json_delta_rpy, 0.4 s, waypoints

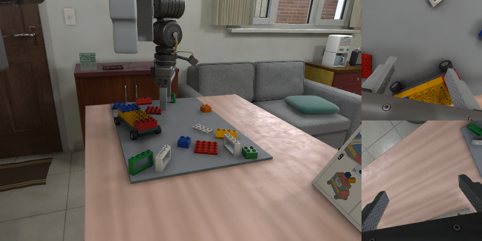R 457 -75 1162, 0 0 -100, 0 100 0, 110. L 452 407 924, -1 0 -100, -8 -100 0, 76. Base. Camera 510 -375 1184, -1 92 -38, 100 2 2

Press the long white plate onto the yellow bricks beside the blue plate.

{"right": {"position": {"x": 0.3, "y": 0.6, "z": -0.5}, "rotation": {"roll": 0.0, "pitch": 0.1, "yaw": 0.0}}, "left": {"position": {"x": 86.4, "y": -13.1, "z": -26.9}, "rotation": {"roll": -0.2, "pitch": -0.2, "yaw": 35.8}}, "base": {"forward": -0.1, "left": 0.0, "turn_left": 0.0}}
